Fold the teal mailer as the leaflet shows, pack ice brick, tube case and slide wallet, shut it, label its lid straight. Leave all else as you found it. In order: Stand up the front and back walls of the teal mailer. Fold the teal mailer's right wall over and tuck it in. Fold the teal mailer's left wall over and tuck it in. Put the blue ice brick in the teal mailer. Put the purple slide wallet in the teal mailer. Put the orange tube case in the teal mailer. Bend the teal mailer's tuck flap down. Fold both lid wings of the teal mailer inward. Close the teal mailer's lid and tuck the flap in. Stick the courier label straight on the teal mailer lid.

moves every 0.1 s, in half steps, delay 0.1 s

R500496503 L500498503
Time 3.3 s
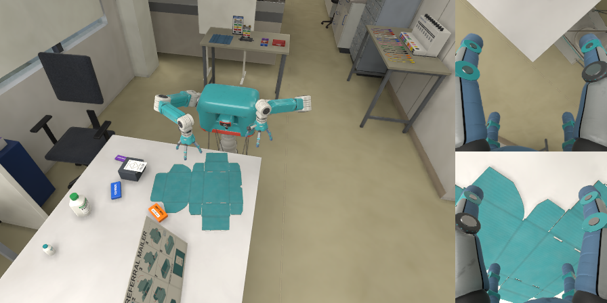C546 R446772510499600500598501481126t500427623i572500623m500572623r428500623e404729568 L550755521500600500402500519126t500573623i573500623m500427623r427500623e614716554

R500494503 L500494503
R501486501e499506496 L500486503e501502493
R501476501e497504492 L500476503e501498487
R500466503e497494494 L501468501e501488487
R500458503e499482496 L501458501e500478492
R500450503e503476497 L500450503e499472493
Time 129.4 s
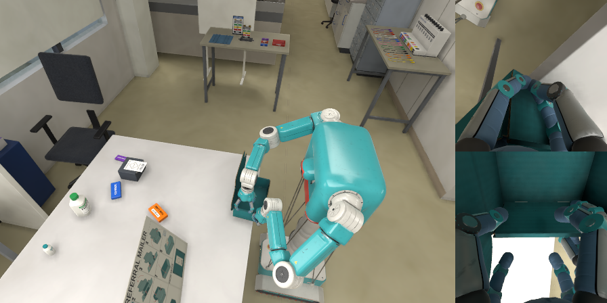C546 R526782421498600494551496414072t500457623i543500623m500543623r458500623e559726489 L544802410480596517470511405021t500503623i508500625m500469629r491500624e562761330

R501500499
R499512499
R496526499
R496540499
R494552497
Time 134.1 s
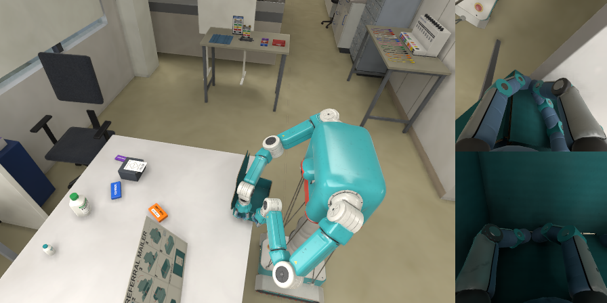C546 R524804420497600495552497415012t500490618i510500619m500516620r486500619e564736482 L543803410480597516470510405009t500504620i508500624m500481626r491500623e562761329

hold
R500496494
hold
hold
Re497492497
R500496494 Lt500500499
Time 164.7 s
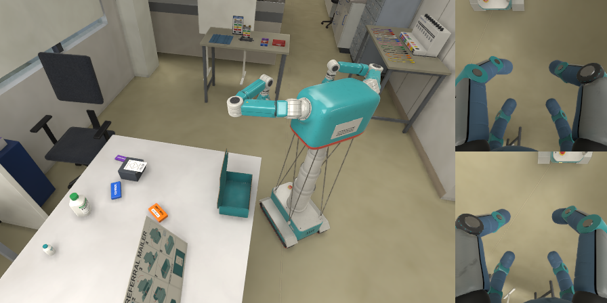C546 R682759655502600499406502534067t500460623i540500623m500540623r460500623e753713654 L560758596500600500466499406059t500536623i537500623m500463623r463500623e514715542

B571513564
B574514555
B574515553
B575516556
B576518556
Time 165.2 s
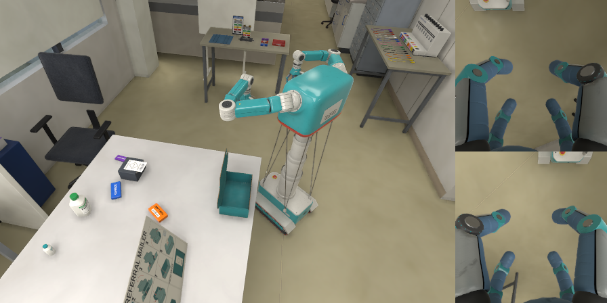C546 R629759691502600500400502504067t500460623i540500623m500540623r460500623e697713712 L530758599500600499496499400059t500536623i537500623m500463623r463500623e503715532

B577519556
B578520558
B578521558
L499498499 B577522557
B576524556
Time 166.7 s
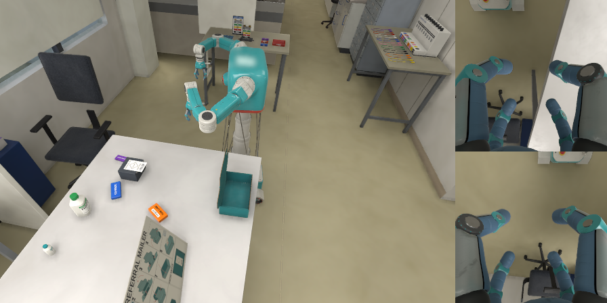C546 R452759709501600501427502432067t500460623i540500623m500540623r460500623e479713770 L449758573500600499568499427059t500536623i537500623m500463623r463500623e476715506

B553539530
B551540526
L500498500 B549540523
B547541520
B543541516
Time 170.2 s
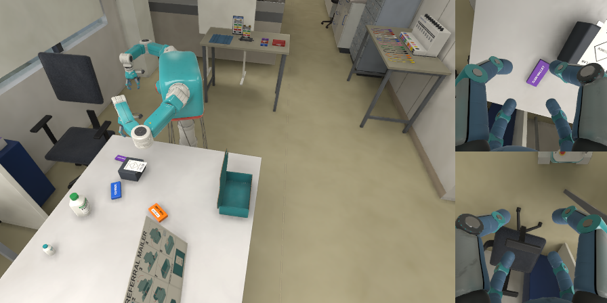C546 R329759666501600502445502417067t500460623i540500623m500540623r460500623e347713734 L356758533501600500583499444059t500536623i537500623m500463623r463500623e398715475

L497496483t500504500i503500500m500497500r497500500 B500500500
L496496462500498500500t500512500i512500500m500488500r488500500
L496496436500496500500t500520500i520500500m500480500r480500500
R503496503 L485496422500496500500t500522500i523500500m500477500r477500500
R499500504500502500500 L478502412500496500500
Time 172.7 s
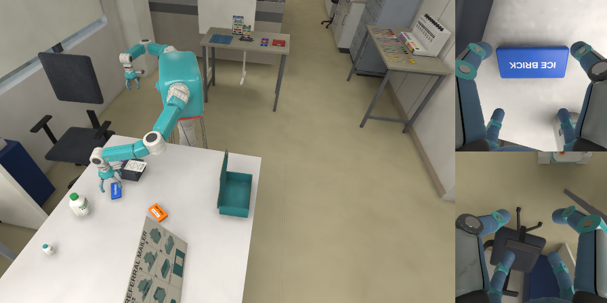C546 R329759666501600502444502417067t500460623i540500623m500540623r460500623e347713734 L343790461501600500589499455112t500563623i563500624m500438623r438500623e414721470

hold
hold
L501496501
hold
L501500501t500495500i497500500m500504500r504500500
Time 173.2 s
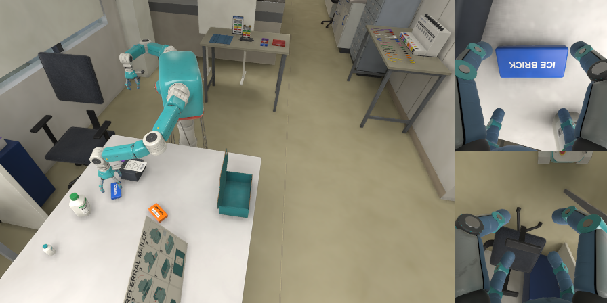C546 R329759666501600502444502417067t500460623i540500623m500540623r460500623e347713734 L343790460501600500589499455112t500563623i563500624m500438623r438500623e414721470

L503514500t500494500i496500500m500505500
L503530500r505500500
L503546500i496500500m500505500r505500500
L503554500t500499500i496500500m500505500r505500500
L503552500t500498500i496500500m500505500r505500500
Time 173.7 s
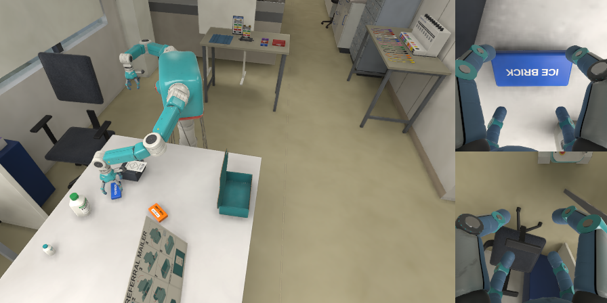C546 R329759666501600502444502417067t500460623i540500623m500540623r460500623e347713734 L344797461501600500589499455100t500557623i558500623m500444623r443500623e413724471

L501540499t500498500i496500500m500505500r505500500
L501524499t500497500i496500500m500505500r505500500
L501512501t500497500i496500500m500505500r505500500
Lt500496500i496500500m500505500r505500500
Lt500496500i496500500m500505500r505500500
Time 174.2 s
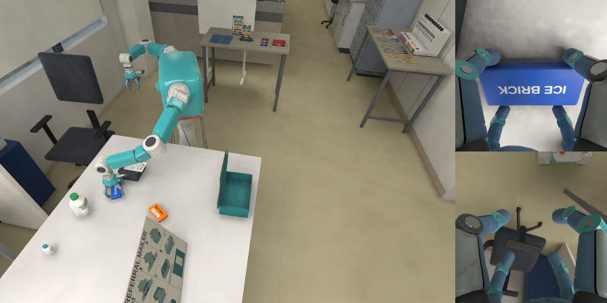C546 R329759666501600502444502417067t500460623i540500623m500540623r460500623e347713734 L344806461501600500589499455089t500554623i552500623m500451623r450500623e411729473

Lt500496500i495500500m500505500r505500500
L501498499t500496500m500505500r505500500
Li495500500m500505500r505500500
Lt500501500i499500500m500501500r501500500
Lt500494500i490500499m500510499r509500499
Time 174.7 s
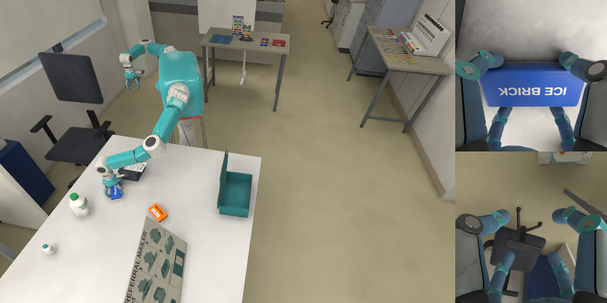C546 R329759666501600502444502417067t500460623i540500623m500540623r460500623e347713734 L344806460501600500589499455081t500550623i549500623m500455623r455500623e411729473

Lt500487499i480500498m500519497r519500497
Lt500482497i474500495m500526494r525500494
hold
L501496501t500484498
L501486501
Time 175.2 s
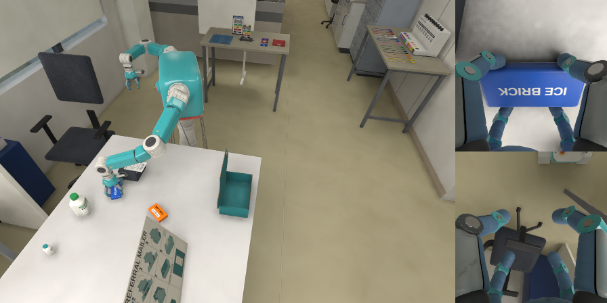C546 R329759666501600502444502417067t500460623i540500623m500540623r460500623e347713734 L344806460501600500589499455076t500547623i546500623m500458623r458500623e411729473

L501472501
L500450500
L501430501
L504414504e513452484
L506410511e514450486
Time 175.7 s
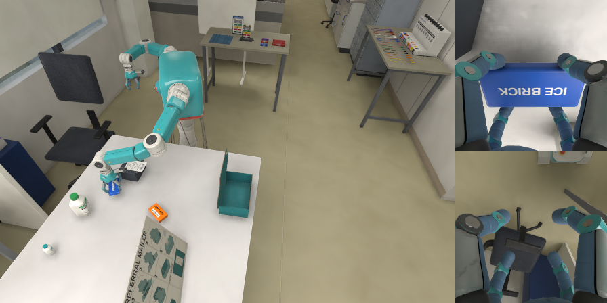C546 R329759666501600502444502417067t500460623i540500623m500540623r460500623e347713734 L344795461501600500589499455076t500547623i546500623m500458623r458500623e413725471

L507420530500502500500e514456489
L508434551
L514450571500504500500
L515460586500504500500
L518466595501504499500
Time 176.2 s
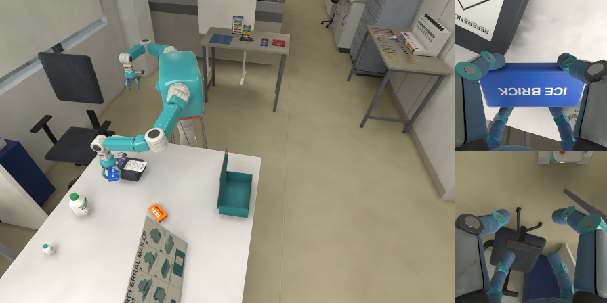C546 R329759666501600502444502417067t500460623i540500623m500540623r460500623e347713734 L346777473500600500588500453076t500547623i546500623m500458623r458500623e417714468

L518468598501504499500
L517468596500506500500
L517468596500506500500
L517468596503506500500
L517468596
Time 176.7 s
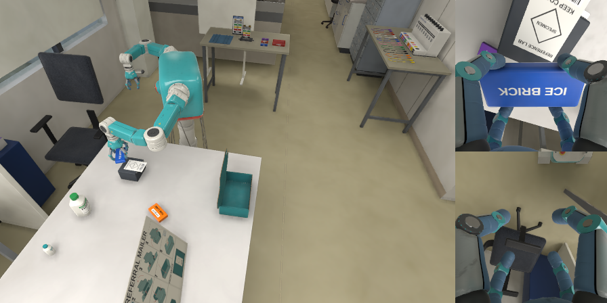C546 R329759666501600502445502417067t500460623i540500623m500540623r460500623e347713734 L350769499500600499586499449076t500547623i546500623m500458623r458500623e416712468

L518468595500504500500
L518468595500506500500
L515468592501506499500
L514470585501504499500
L512476567500502500500
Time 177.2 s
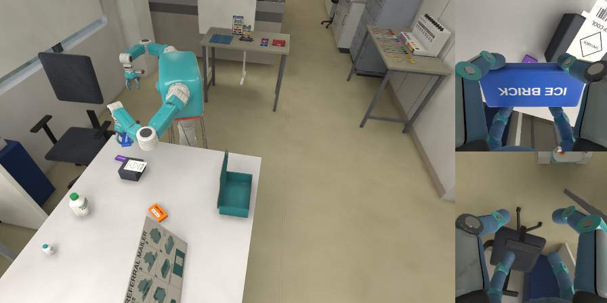C546 R329759666501600502445502417067t500460623i540500623m500540623r460500623e347713734 L354761524500600500584500445076t500547623i546500623m500458623r458500623e406715472

L511484548500502500500
L506490525
hold
hold
L503498500
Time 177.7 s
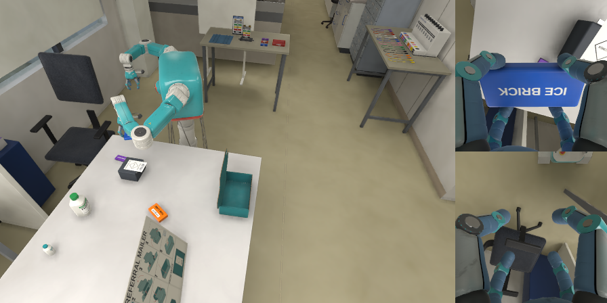C546 R329759666501600502445502417067t500460623i540500623m500540623r460500623e347713734 L355758533500600500583500444076t500547623i546500623m500458623r458500623e398716475

hold
B499500505
B498500513
B497500523
B496501533
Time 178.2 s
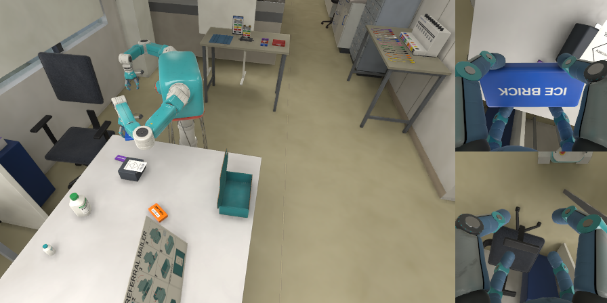C546 R328759664501600502447502416067t500460623i540500623m500540623r460500623e345713733 L357758532501600500584500446076t500547623i546500623m500458623r458500623e400716475

R501496499 L504496499 B494502542
B493503551
Lm501524494 B492504560
Lm501524494 B491505569
Lm501524494 B490507577
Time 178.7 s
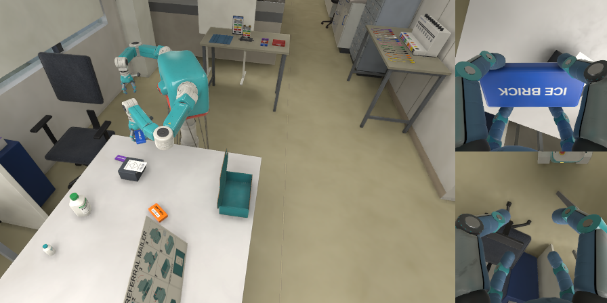C546 R325759650501600502461502408067t500460623i540500623m500540623r460500623e331713722 L375758524500600500592500460076t500547623i546500623m500458623r458500623e424716475

R501498499 L501498499m501524494 B490508584
Lm501524494 B490510591
L501498499m501524494 B490512597
Lm502524494 B490513599
R500498500 L501496501m502524494 B490516599
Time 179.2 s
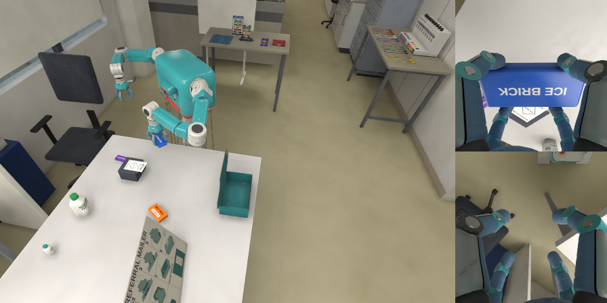C546 R324759626500600502486502401067t500460623i540500623m500540623r460500623e312713698 L405758517500600500599500486076t500547623i546500623m500458623r458500623e464716483

Lm502524494 B490518597
Lm502524494 B490520595
Lm502524494 B490522592
Lm502524494 B490524586
Lm502524494 B491527579
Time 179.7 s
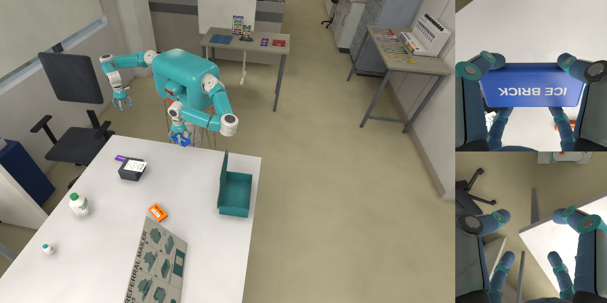C546 R328759599499600502515502401067t500460623i540500623m500540623r460500623e296713665 L437758518500600500599500514076t500547623i546500623m500458623r458500623e504716502

Lm502524494 B491529573
Lm502524494 B492531562
Lm502524494 B493533552
Lm502524494 B494535540
R500498500 L497498497m502524494 B495536524
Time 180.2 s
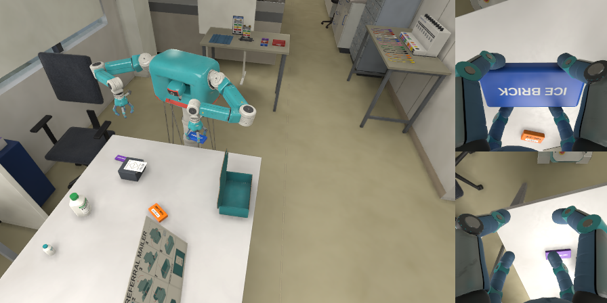C546 R335759580499600502535502406067t500460623i540500623m500540623r460500623e290713636 L459758523500600500594500534076t500547623i546500623m500458623r458500623e529716523

Lm502524494 B495537514
Lm502524494
R500496506 Lm502524494
Lm502524494
Lm502524494
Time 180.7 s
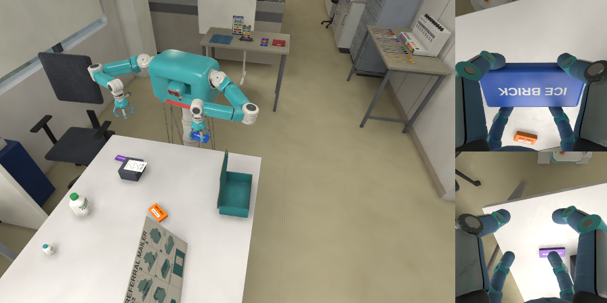C546 R337759577499600502538502407067t500460623i540500623m500540623r460500623e290713630 L462758524500600501593500537076t500547623i546500623m500458623r458500623e533716528

Lm502524494
Lm502524494
Lm502524494
Lm502524494
Lm502524494
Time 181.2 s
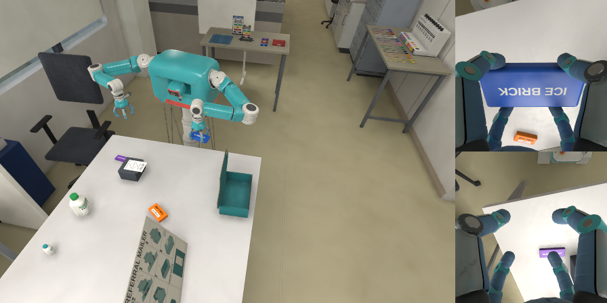C546 R337759577499600502538502407067t500460623i540500623m500540623r460500623e290713630 L462758524500600501593500537076t500547623i546500623m500458623r458500623e533716528

Lm502524494
L511498503i476501495m502524494 B500500500
L530500504500498500500i476501495m502524494
L552504504500494500500i476501495m502524494
R504496496500498500500 L588506515500492500500m502524494
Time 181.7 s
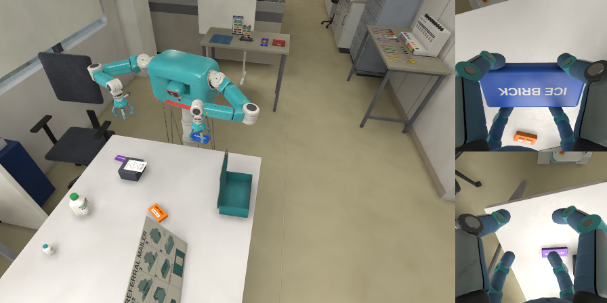C546 R335759577499600502537502407067t500460623i540500623m500540623r460500623e289713631 L464759522500600501593499537076t500547623i546500623m500458623r458500623e534715527

R510494501 L607504523500490500500m502524494r523501494
R504496504 L605506517500492500500i476501495m503524494r523501494
R497500503500502500500 L596510509500494500500i476501496m503524494r523501495
R497498503 L598510507500492500500i476501496m503524494r523501495
L600510502500492500500i476501496m503524494r523501495
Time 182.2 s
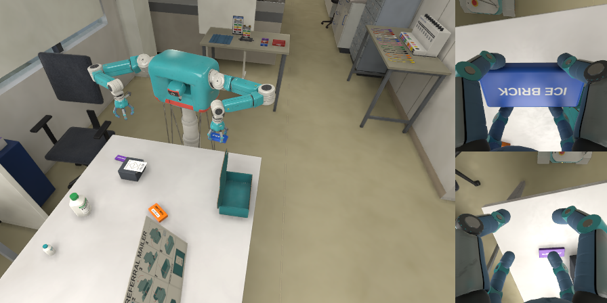C546 R337759576499600502538502408067t500460623i540500623m500540623r460500623e290713629 L492762527500600500589500545076t500547623i546500623m500458623r458500623e558699550

R500496506 L599512492500492500500i476501495m503524494r523501494
L591516472500490500500i476501495m503524494r523501494
L584518451500490500500i476501496m503524494r523501495
L578522437500490500500i476501496m503524494r523501495
L568524430499492499500i476501496m503524494r523501495
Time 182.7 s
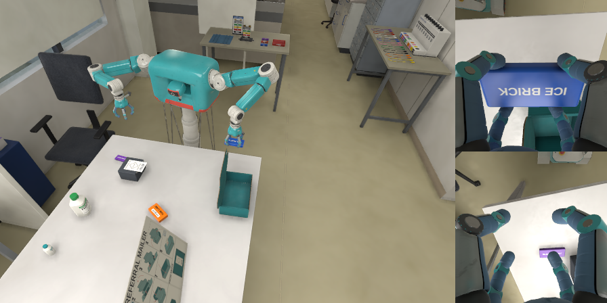C546 R337759577499600502538502408067t500460623i540500623m500540623r460500623e289713630 L517767520500600501585500553076t500547623i546500623m500458623r458500623e560675566

L550524420499494499500i476501495m503524494r523501494
L532524410499494499500i476501495m503524494r523501494
L515522401499494499500i476501496m503524494r523501495
L505522400499494499500i476501496m503524494r523501495
L495520398i476501496m503524494r523501495
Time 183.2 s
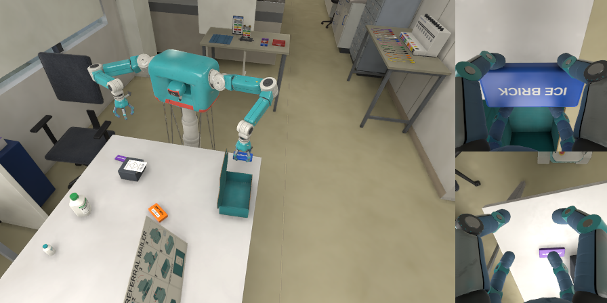C546 R337759577499600502538502408067t500460623i540500623m500540623r460500623e289713630 L527774497500600501582500558076t500547623i546500623m500458623r458500623e562693558

L485520400i476501495m503524494r523501494e454582430
L476516399499498499500i476501495m503524494r523501494e440568428
L472512404i476501496m503524494r523501495e431554430
L472510418i476501496m503524494r523501495e431542439
L478504438497500500500i476501496m503524494r523501495e444522454
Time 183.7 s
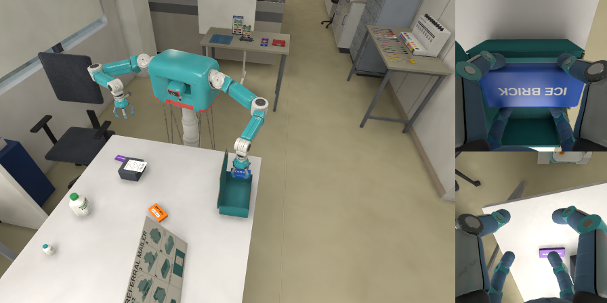C546 R337759577499600502538502408067t500460623i540500623m500540623r460500623e289713630 L522780471500600501581499559076t500547623i546500623m500458623r458500623e549715539

L487500462i476501495m503524494r523501494
Li476501495m503524494r523501494
L500496500i476501496m503524494r523501495
Li476501496m503524494r523501495
Li476501496m503524494r523501495
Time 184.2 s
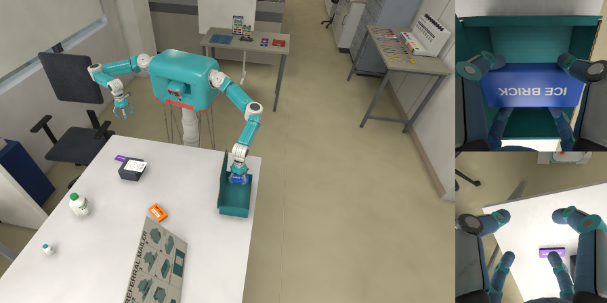C546 R337759577499600502538502408067t500460623i540500623m500540623r460500623e289713630 L519781464500600500581499559076t500547623i546500623m500458623r458500623e540718533

L499504501i476501496m503524494r523501495
L496516501i476501496m503524494r523501495
L496536501i476501496m503524494r523501495
L497554500i476501496m503524494r523501495
L499564501i476501496m504524494r523501495
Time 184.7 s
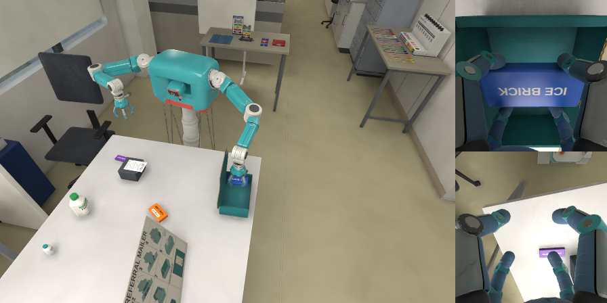C546 R337759577499600502538502408067t500460623i540500623m500540623r460500623e289713630 L518787464500600500581499559076t500547623i546500623m500458623r458500623e539720532

L499568501i476501496m504524494r523501495
L501560501i476501495m504524494r523501494
L501546501i476501495m504524494r523501494
L501532501i476501496m504524494r523501495
L500520500i476501496m504524494r523501495
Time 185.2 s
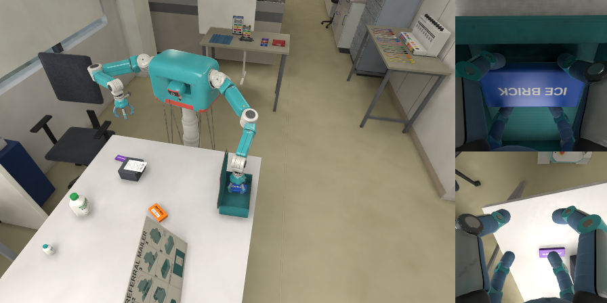C546 R337759577499600502538502408067t500460623i540500623m500540623r460500623e289713630 L518803464500600501581499559076t500547623i546500623m500458623r458500623e534729532

L500508500i475501496m504524494r523501495
Li475501496m504524494r523501495
Li475501495m504524494r523501494
Li475501495m504524494r523501494
Li475501495m504523494r523501494
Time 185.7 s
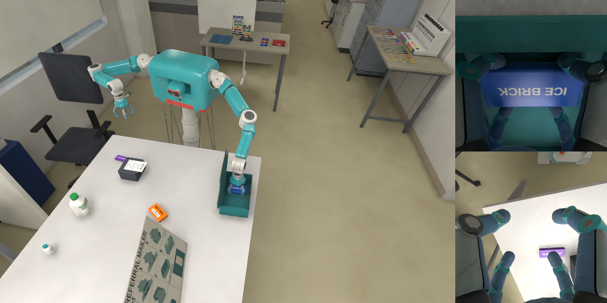C546 R337759577499600502538502408067t500460623i540500623m500540623r460500623e289713630 L518805464500600500581499559076t500547623i546500623m500458623r458500623e533730532

R500502494t500492500i508500500m500508500r492500500 L500498503t500492499i487501499m502512498r512501498
R499512479t500489500i511500500m500511500r489500500 Lt500499500i500500501m500500501r500500501
R499524456500498500500 Lt500502500i501500500m500499500r499500500
R497534435499496501500 Lt500503500i502500500m500498500r498500500
R496540422497496500500 Lt500503500i503500500m500497500r497500500
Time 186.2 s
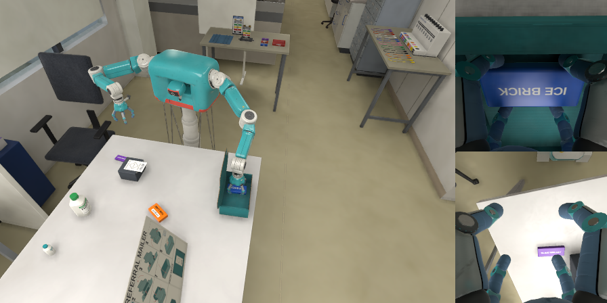C546 R336763570499600502539502408087t500450623i550500623m500550624r451500623e291715626 L518805464500600500581499559080t500549623i548500623m500456623r456500623e533730532

R495544415497496500500 L501496501t500504500i505500500m500492500r492500500
R495548412 L501486501t500504500i505500500m500492500r491500500
R498548412499496501500 L501470501t500501500i502500500m500495500r494500500
R496546414 L501450501t500499500i499500500r498500500
R496546414497496500500 L500428503i499500500
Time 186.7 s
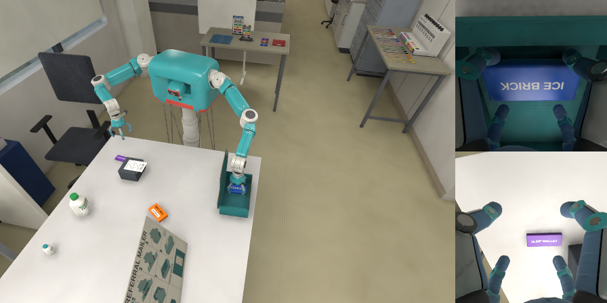C546 R335776547499600501542502409089t500449623i551500623m500551623r450500623e299723611 L518802464501600500581499559092t500553623i553500623m500448623r448500623e534729532

R495544415497496500500 L503414508
R495542418497496500500 L508410517
R496536431 L518416535
R497528449499498501500 L531428557e563446544
R499514470 L536442577501502501500e570436560
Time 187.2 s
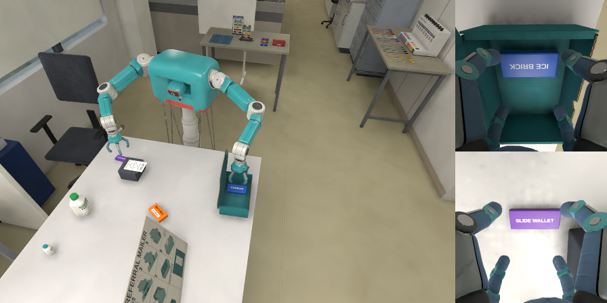C546 R333788526499600501545501411089t500449623i551500623m500551623r450500623e313728595 L521780469501600500581500559091t500552623i552500623m500448623r448500623e544718536

R500504489 L534452591
L526460601501504501500
L515468606500508500500
L507472609500510500500
L501476612503510500500
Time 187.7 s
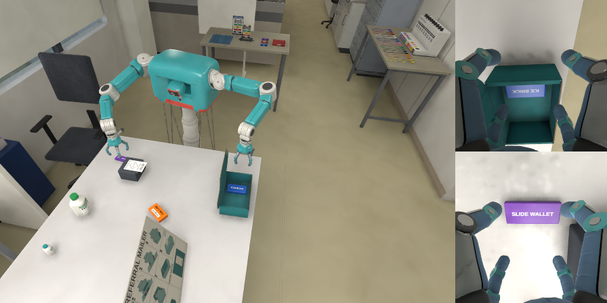C546 R333790523499600501545501411089t500449623i551500623m500551623r450500623e317728592 L528769493500600499583500556091t500552623i552500623m500448623r448500623e560698554

L502476613503510500500
L502476613501510501500
L494476602501508501500
L477478582501508501500
L453482552501508501500
